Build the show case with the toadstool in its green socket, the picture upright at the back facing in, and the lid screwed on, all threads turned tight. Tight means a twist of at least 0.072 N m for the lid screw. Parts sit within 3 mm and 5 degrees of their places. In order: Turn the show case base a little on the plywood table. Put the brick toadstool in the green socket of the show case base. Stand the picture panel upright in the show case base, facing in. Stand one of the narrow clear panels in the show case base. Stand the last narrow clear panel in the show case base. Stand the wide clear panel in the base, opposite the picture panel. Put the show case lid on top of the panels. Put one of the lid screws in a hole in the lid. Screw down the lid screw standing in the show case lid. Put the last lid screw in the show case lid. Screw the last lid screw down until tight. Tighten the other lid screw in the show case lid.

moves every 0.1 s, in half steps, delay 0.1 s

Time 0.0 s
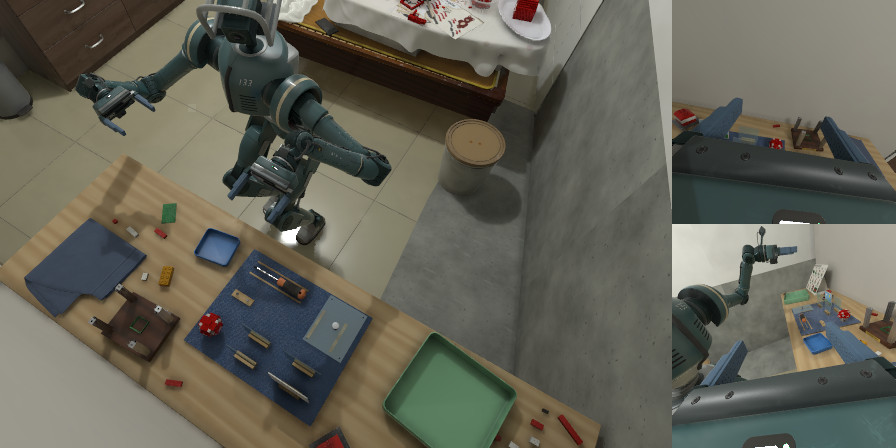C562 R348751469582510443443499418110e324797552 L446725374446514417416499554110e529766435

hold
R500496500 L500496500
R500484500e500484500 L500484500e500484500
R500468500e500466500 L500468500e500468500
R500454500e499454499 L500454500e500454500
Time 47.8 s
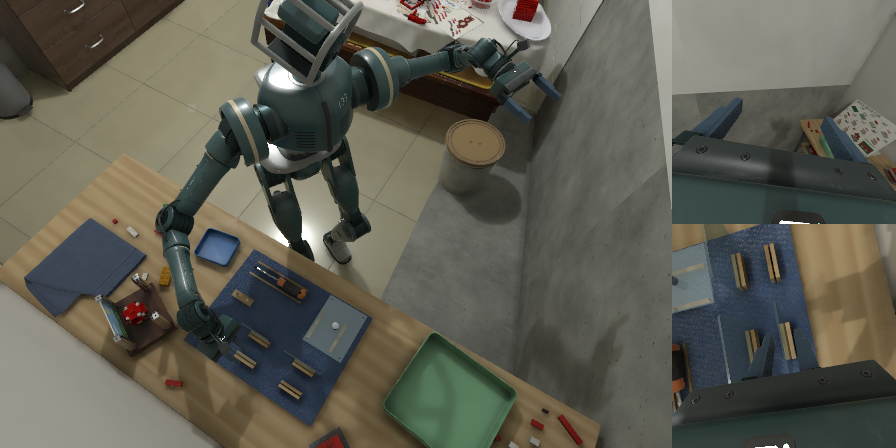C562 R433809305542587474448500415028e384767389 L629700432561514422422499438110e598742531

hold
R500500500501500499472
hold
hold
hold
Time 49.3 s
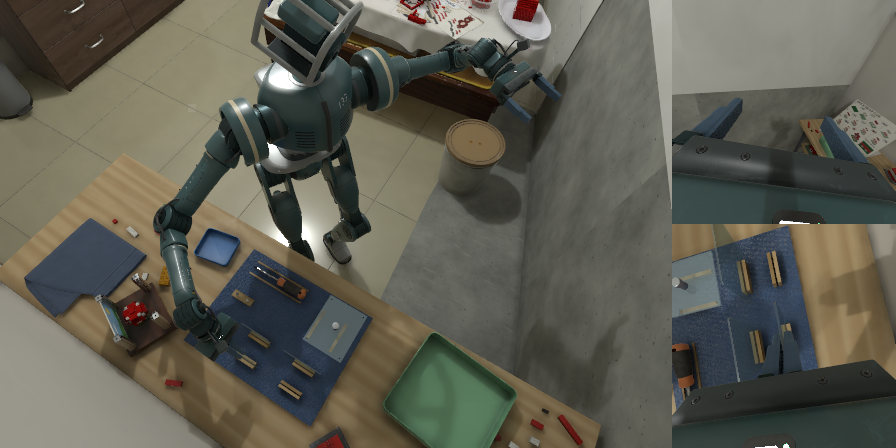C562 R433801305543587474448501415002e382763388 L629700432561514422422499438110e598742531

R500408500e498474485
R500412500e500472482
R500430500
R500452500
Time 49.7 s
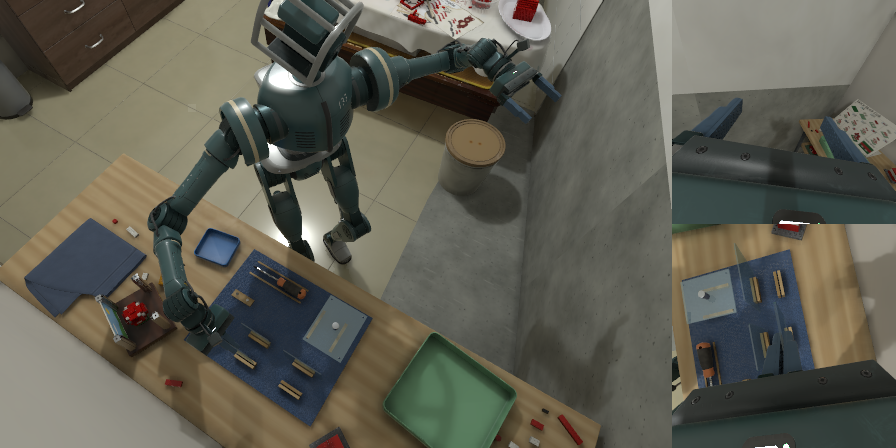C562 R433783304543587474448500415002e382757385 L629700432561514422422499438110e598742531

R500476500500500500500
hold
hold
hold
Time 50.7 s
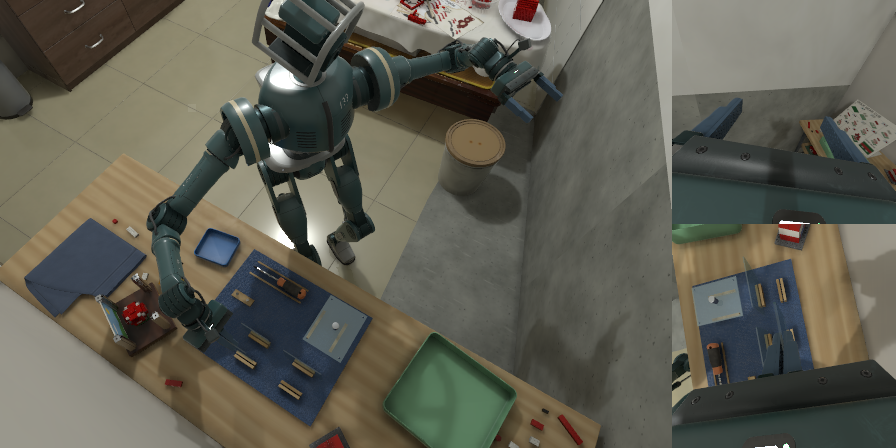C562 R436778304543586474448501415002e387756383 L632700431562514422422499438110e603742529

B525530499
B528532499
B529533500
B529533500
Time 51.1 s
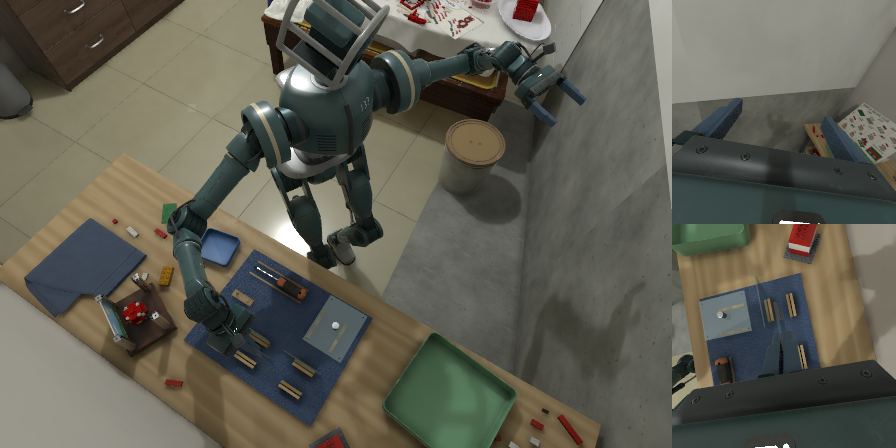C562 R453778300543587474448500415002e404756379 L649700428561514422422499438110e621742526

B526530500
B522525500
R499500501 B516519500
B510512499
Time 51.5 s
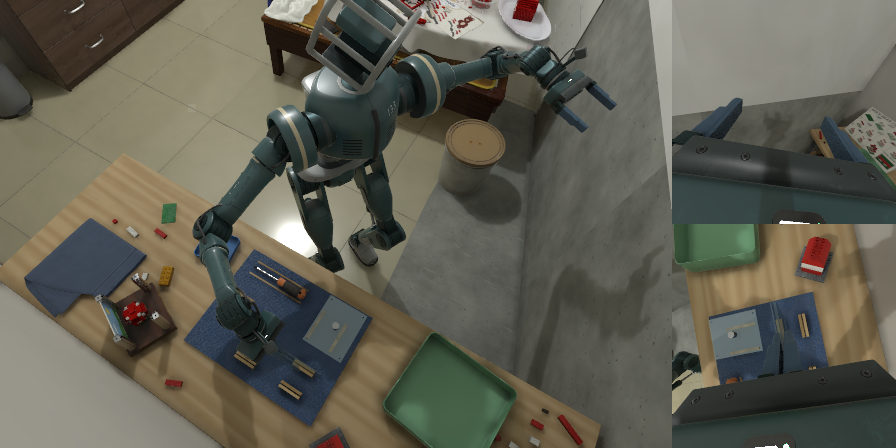C562 R469778297543587474448500415002e419756376 L665701424561515422422499438110e635742523

B504505499
hold
hold
R483498504500510500500 B500500500
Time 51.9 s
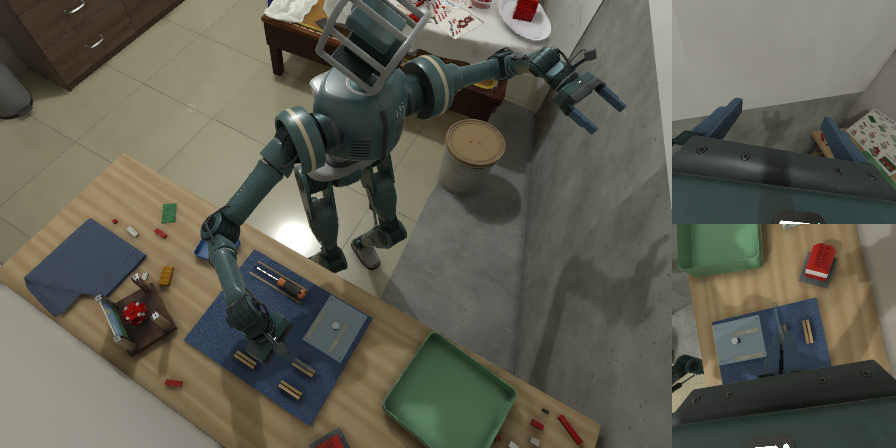C562 R471778297543587474447501415002e420756376 L668700424561514422421499438110e637742522

R465498506500520500500
R441496509500532500500
R424496510500540500500
R416494514500546500500e455486551
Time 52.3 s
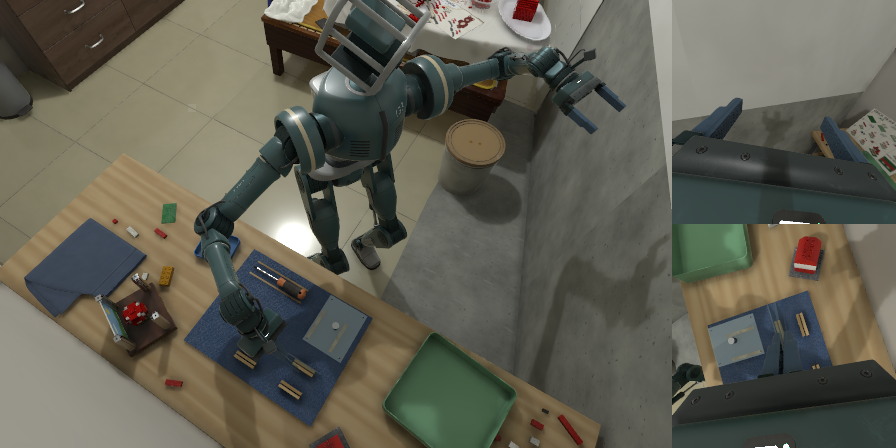C562 R461778298537587467433501426002e412752384 L668700423561514422421499438110e637742522

R413494514500548500500e469506547
R409496515501550501500e481522542
R406498516501550501500
R406496516500550500500
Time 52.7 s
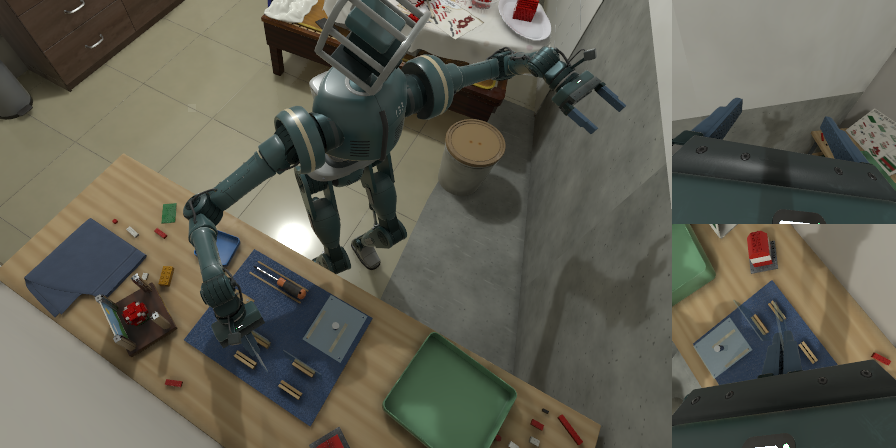C562 R442777301523587456411501454002e407756393 L668700424561514422421499438110e637742522

R406498516500550500500
R406498518501552501500
R406498518501552501500
R406496518500550500500
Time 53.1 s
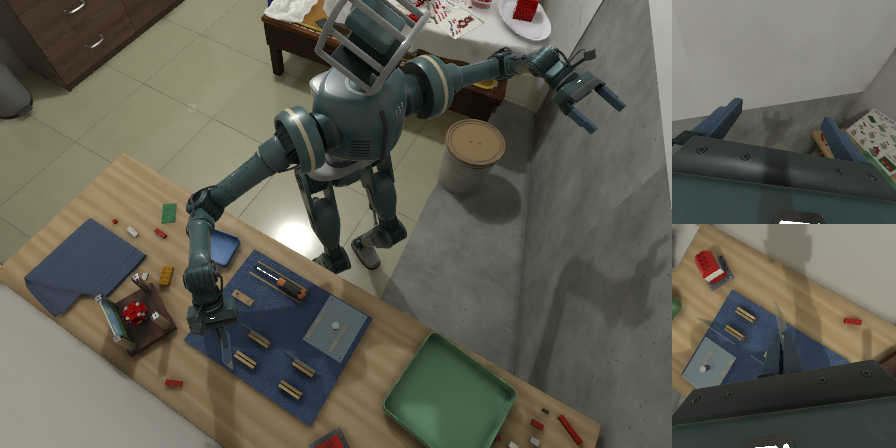C562 R422776305506587450401500489002e406761399 L668700424561514422421499438110e637742522

R403498519500550500500
R405498520501550501500
R408498520501550501500
R406496521500550500500
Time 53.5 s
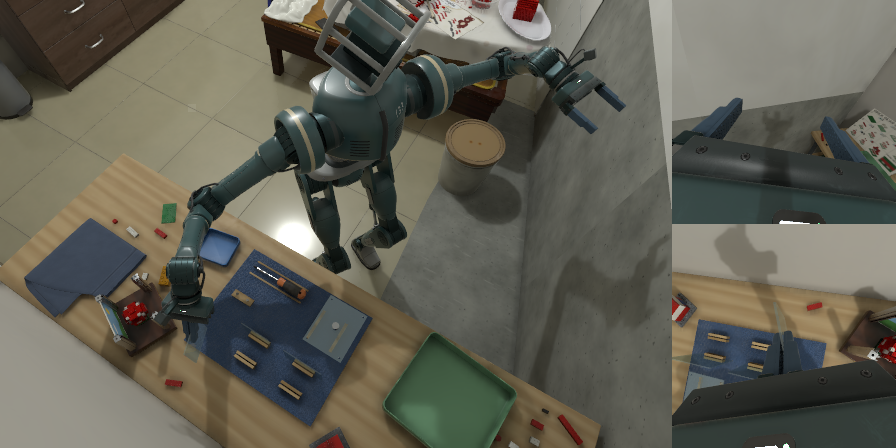C562 R402775309487587452403500526002e406762402 L668700424561514422421499438110e637742522

R406496521500550500500
R406496521500550500500
R409494521500550500500
R412496521500548500500
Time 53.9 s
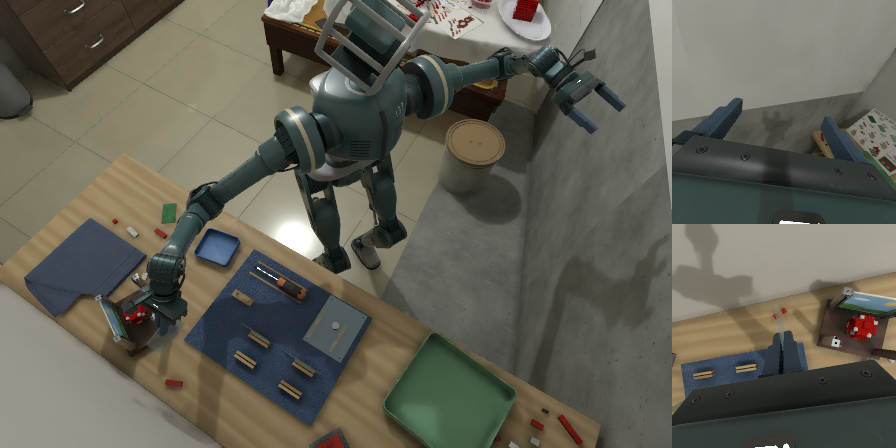C562 R382774314471587460419501559002e405761401 L668700424561514422421499438110e637742522

R418496521500546500500e486468498
R436496515501536501500e487468497
R455496511501524501500e493478496
R479498506500512500500
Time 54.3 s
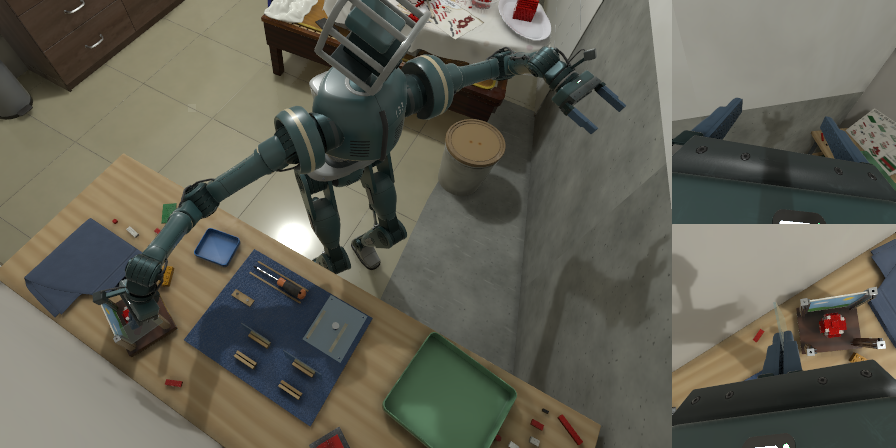C562 R366773318460587471440500580002e403755400 L668700424561514422421499438110e637742522

R493500502
R500500500
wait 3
R501500499
R504500498
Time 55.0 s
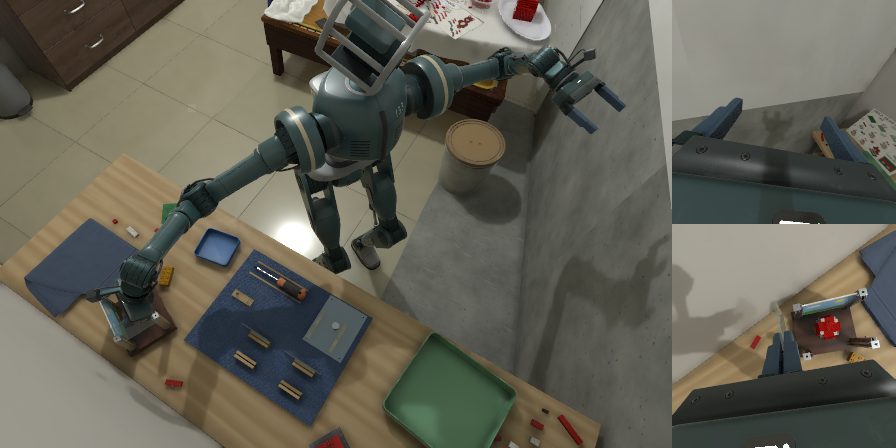C562 R365773318459587472443500582002e403755400 L668700424561514422422499438110e637742522

hold
hold
hold
R484506509
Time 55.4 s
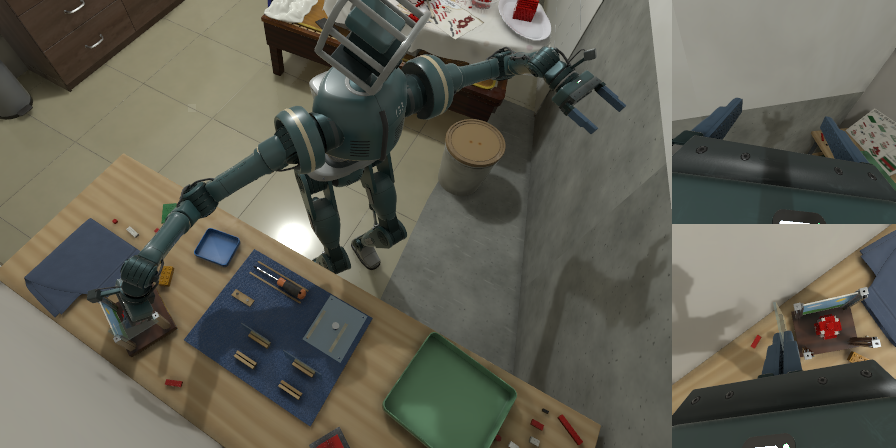C562 R365773318459587472443500582002e403755400 L668700424561514422422499438110e637742522

R471512517
R466516520
R468516517501500501500
R478520513
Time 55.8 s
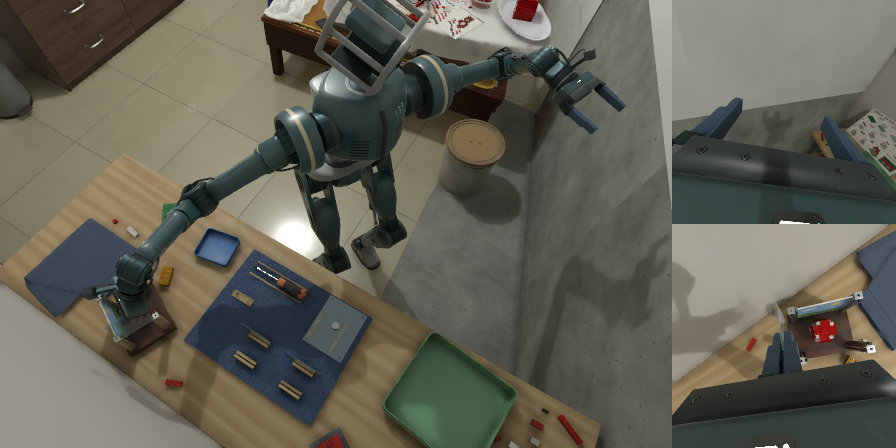C562 R360776322460587472443500582002e403757403 L668700424561514422422499438110e637742522

R489520506
R497518503
R500516500
R500512500
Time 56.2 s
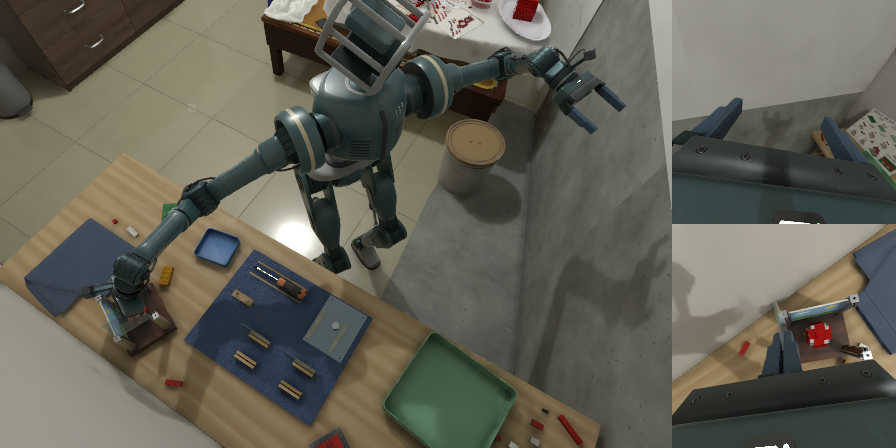C562 R357780323459587473443499582002e403759404 L668700424561514422422499438110e637742522

R500510500
R500506500
hold
hold
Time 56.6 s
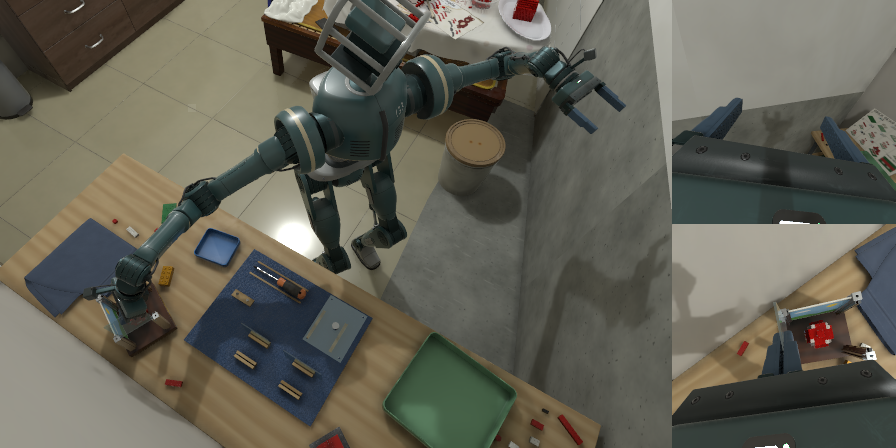C562 R357782323459587473443499582002e403759404 L668700424561514422422499438110e637742522

R500516500
R500534500e498504511
R500550500e494502519
R500558500
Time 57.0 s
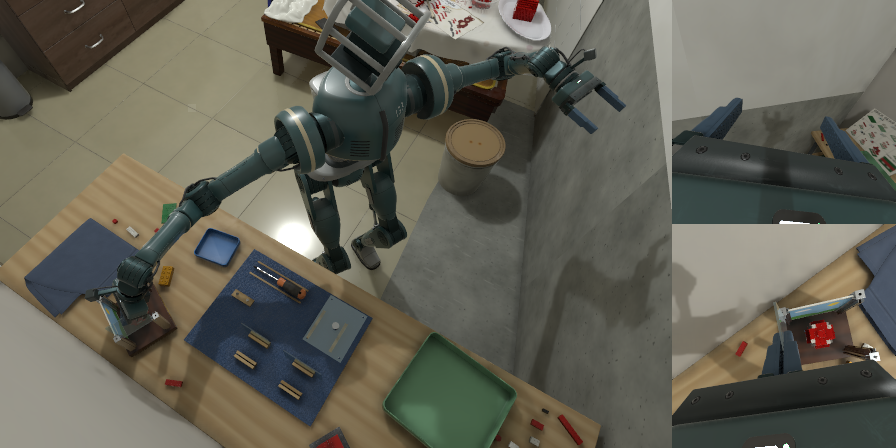C562 R357786323459587473443499582002e403760406 L668700423561514422422499438110e637742522

R500562500
R500562500
R500556500
R500548500
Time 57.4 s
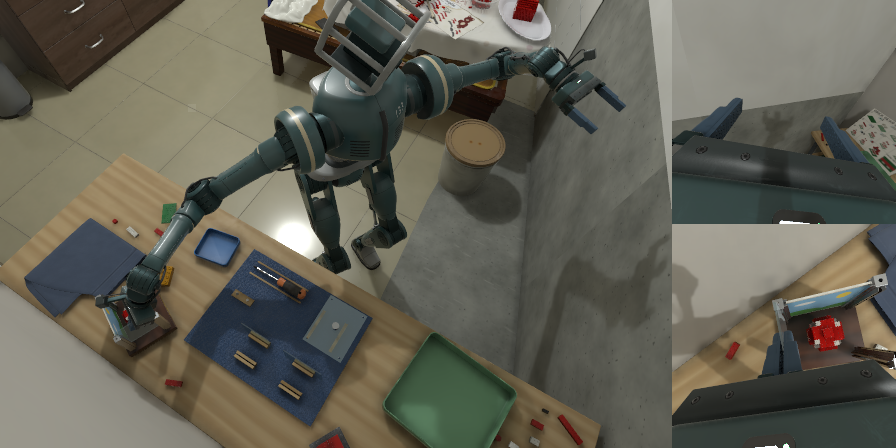C562 R357800323459587473443499582002e404764408 L668700424561514422422499438110e637742522

R500534500
R500524500
R500512500
hold
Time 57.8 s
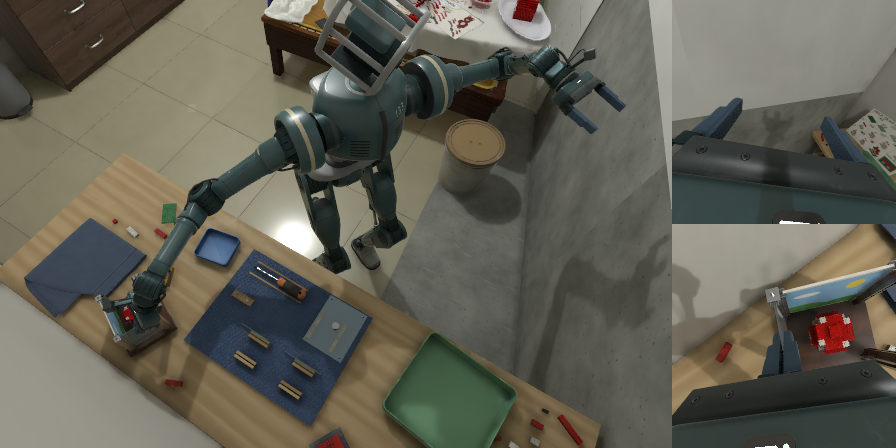C562 R358806323459587472443499582002e405765408 L668700424561514422422499438110e637742522

hold
R499504501500500500526
hold
hold
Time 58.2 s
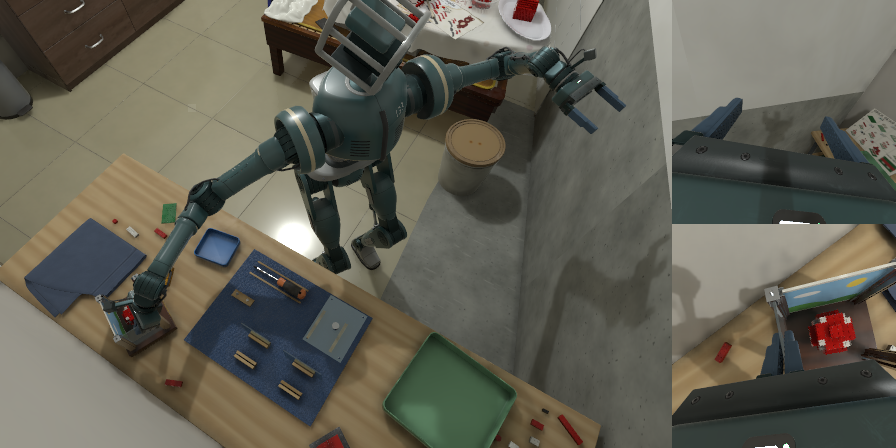C562 R357807323459587472443499582014e405765409 L668700424561514422422499438110e637742522

hold
hold
hold
hold
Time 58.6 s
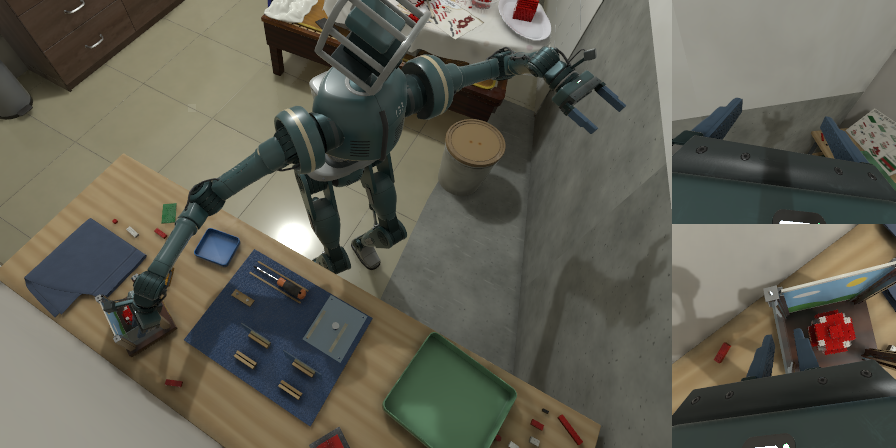C562 R357807323459587472443499582028e405765409 L668700424561514422422499438110e637742522

hold
R501480499
R503458500
R508442499500494500500
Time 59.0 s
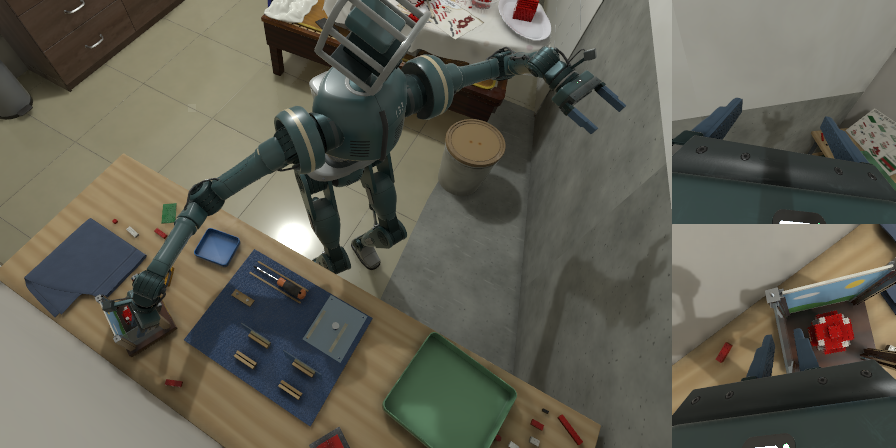C562 R358802323459587472443499582028e404764408 L668700423561514422422499438110e637742522

R517442499499486501500
R528454498497478503500
R537470501497472503500
R540486500497470503500
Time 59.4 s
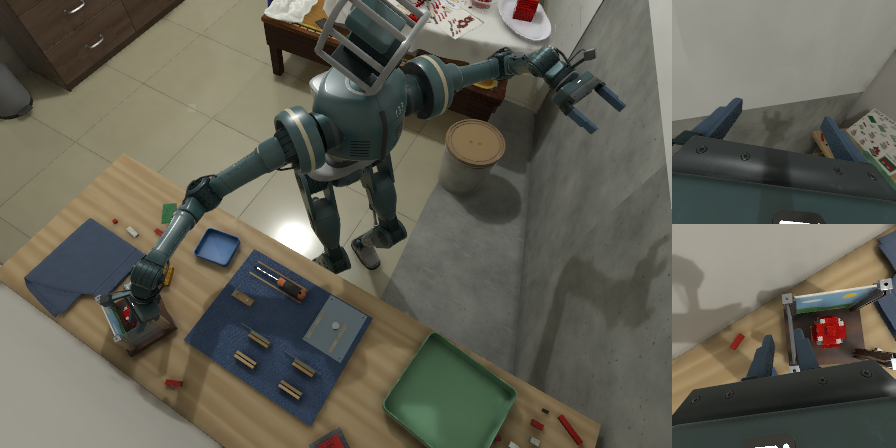C562 R363792323462586465431499573028e403764412 L668700424561514422422499438110e637742522

R541494499496468502500
R548500497496462502500
R555500498495456503500
R561502498495454503500
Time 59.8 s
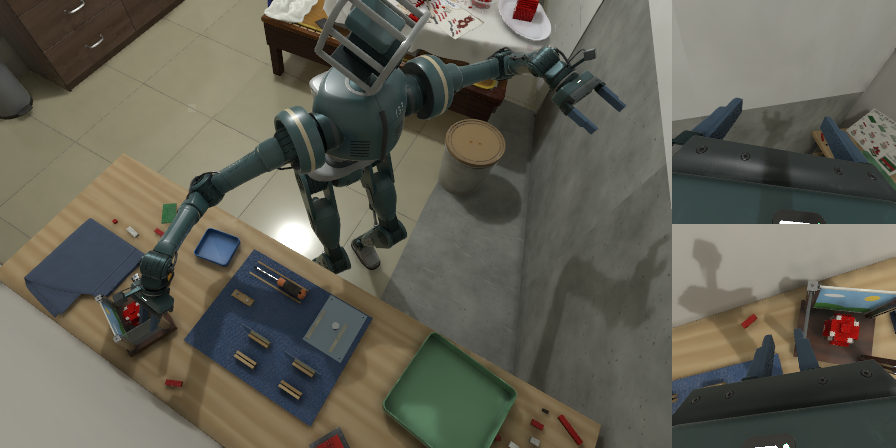C562 R373792322472584453414500551028e404767418 L668700424561514422422499438110e637742522

R564504500495452503500
R565504499493450502500
R567504500494450500500
R567504500494450500500
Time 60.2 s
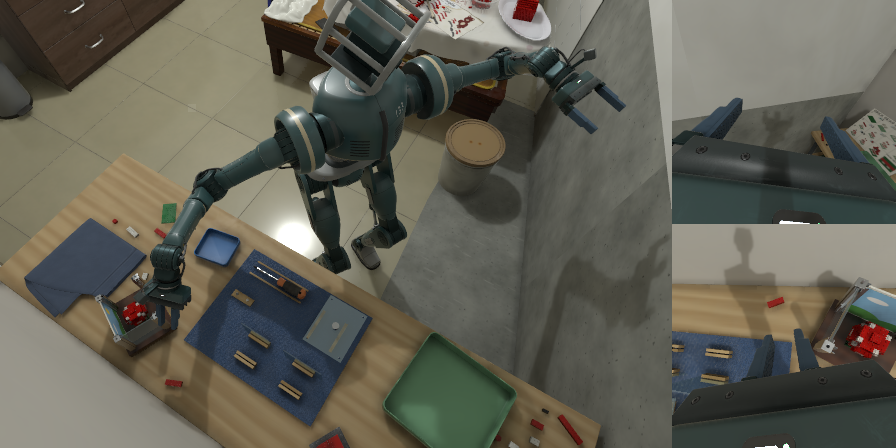C562 R387792322490581442402500518028e405770424 L668700424561514422422499438110e637742522

R567506500494450500500
R565508502494452500500
R567506503493452499500
R567506506494450498500
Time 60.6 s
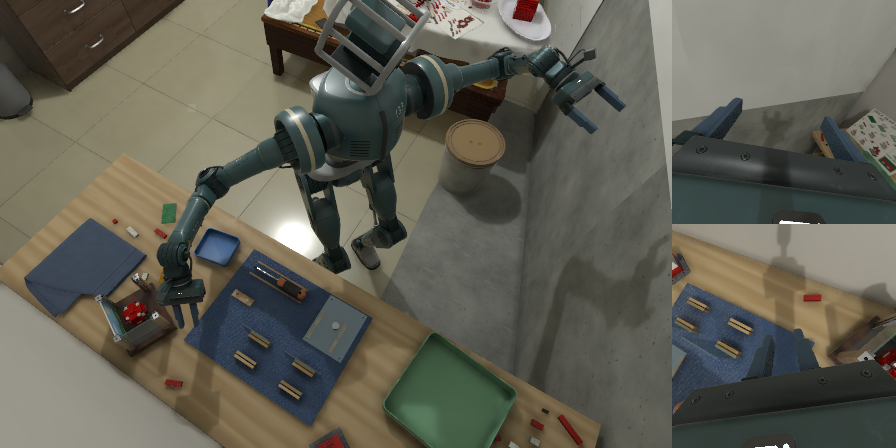C562 R401793322511578439402500482028e406772427 L668700424561514422422499438110e637742522

R567506506494450498500
R565506505494450498500
R565506505494450498500
R566506507496450496500
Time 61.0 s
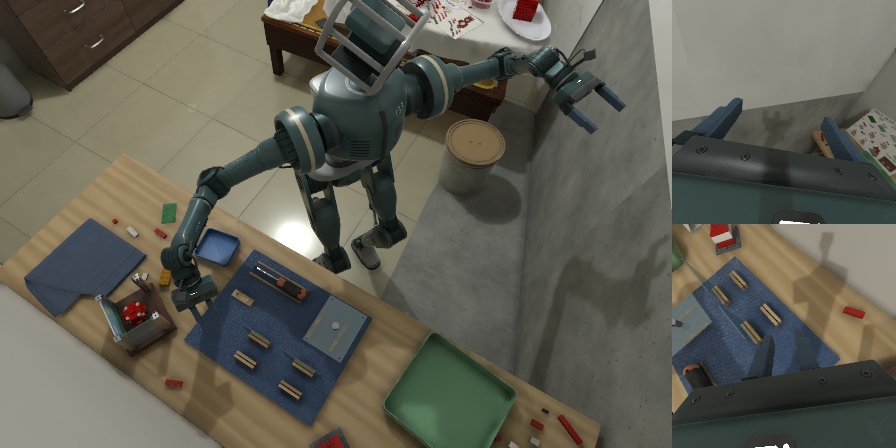C562 R415795323535575444415500448028e406772426 L668700424561514422422499438110e637742522

R566506507496450496500
R563506508494452495500
R559506509496456496500e506504476
R547504507497466497500
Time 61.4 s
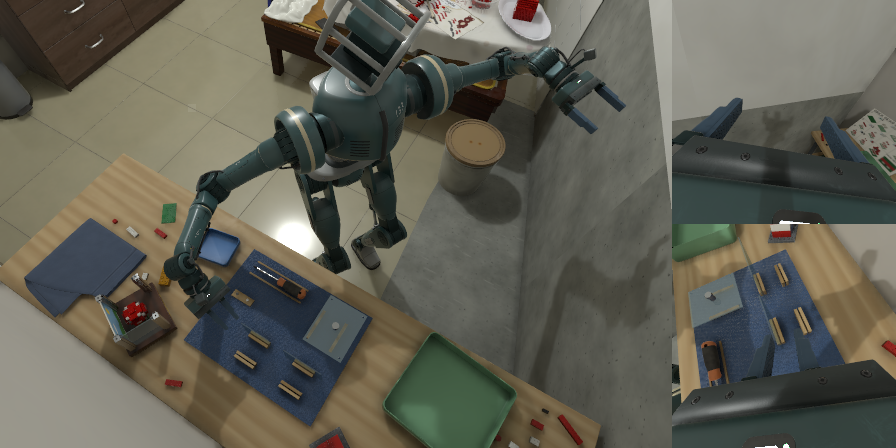C562 R429796325555572457438500421028e407772421 L668700424561514422422499438110e637742522

R531502504497476497500
R516500503499488499500
R504500501500496500500
R500500500
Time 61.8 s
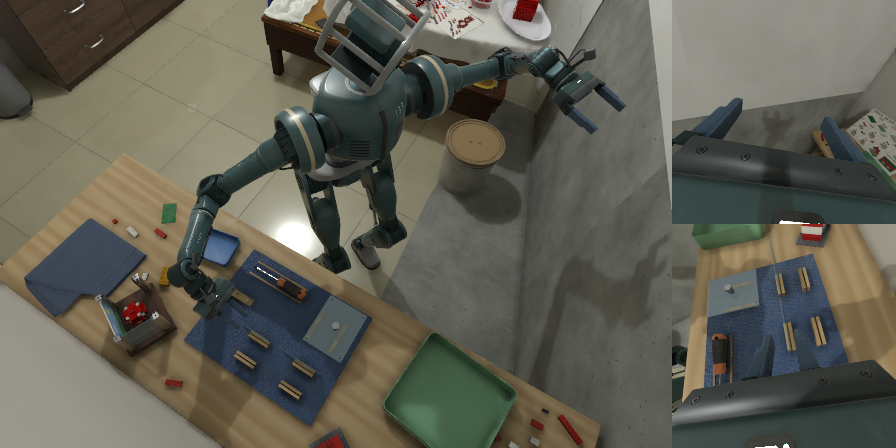C562 R433796326560571463447500415028e407772419 L668700424561514422422499438110e637742522

hold
R501502499
R508512494
R518524489
R526534483
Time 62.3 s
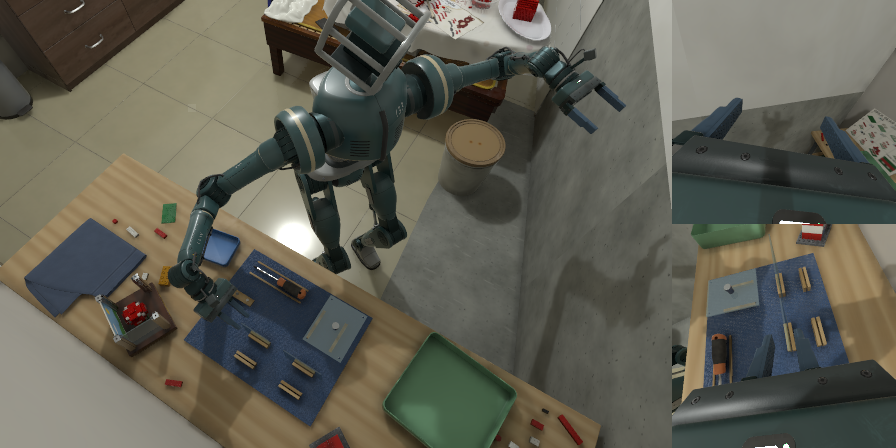C562 R435798325560571463447500415028e407773418 L668700424561514422422499438110e637742522

R530540478
R527536479501502499500
R522530485
R516522491
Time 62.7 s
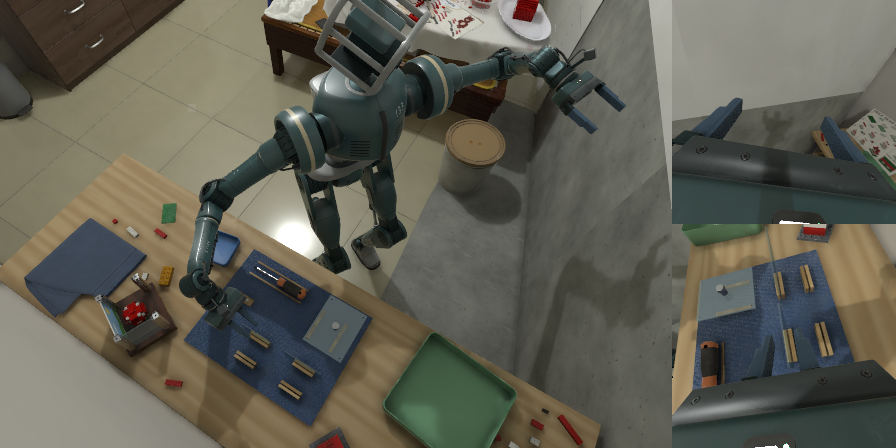C562 R441806321560571463447501415028e409775415 L668700423561514422422499438110e637742522

R511516494
R505508497
R501502499
hold
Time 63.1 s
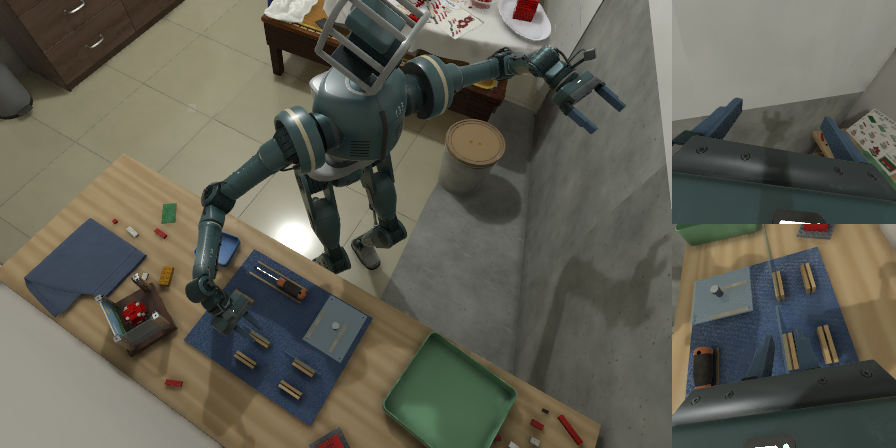C562 R443808320560571463447501415028e410775414 L668700424561514422422499438110e637742522

hold
R500500500500500500472
hold
hold
hold
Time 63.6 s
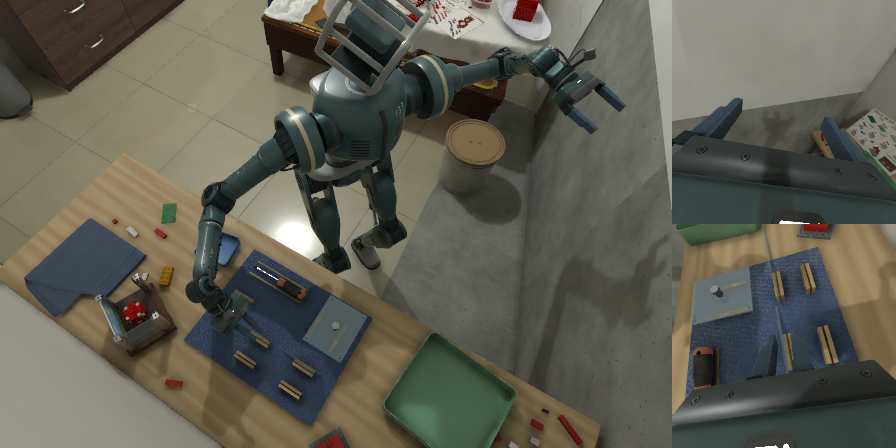C562 R443808319560571463447501415011e410775414 L668700424561514422422499438110e637742522

hold
hold
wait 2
R500492500
R500480500
